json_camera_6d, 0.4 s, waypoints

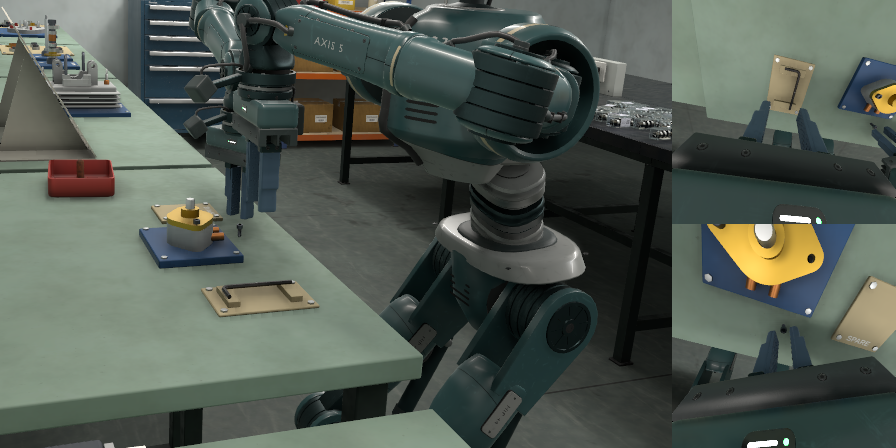R -146 -23 1333, -7 96 29, -81 -22 55, 18. L -90 -33 1054, -6 96 29, -37 -29 88, 38. Base. Camera 417, 7 -96 -29
{"right": {"position": [-0.146, -0.023, 1.333], "rotation": [-0.587, 0.191, -0.787, -0.806, -0.224, 0.547], "gripper": 0.018}, "left": {"position": [-0.090, -0.033, 1.054], "rotation": [-0.927, 0.051, -0.372, -0.370, -0.290, 0.882], "gripper": 0.038}, "base": [0.000, 0.000, 0.000]}

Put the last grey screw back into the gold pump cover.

{"right": {"position": [-0.146, -0.008, 1.338], "rotation": [-0.588, 0.190, -0.786, -0.806, -0.223, 0.548], "gripper": 0.018}, "left": {"position": [-0.090, -0.033, 1.054], "rotation": [-0.926, 0.048, -0.374, -0.371, -0.283, 0.884], "gripper": 0.038}, "base": [0.000, 0.000, 0.000]}
